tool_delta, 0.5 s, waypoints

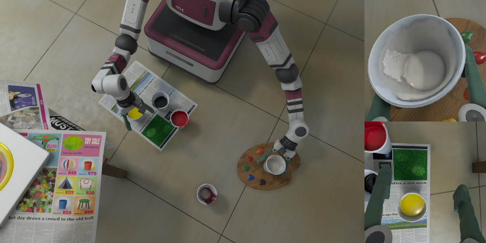R -180 1047 290, 26 91 -33, -78 0 -63, 100. L 386 1200 109, -43 59 -68, -85 0 53, 100. Camera 1245, -1 97 26, 100 1 0

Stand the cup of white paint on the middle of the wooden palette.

R500500500500500500500 L527498422500500500500
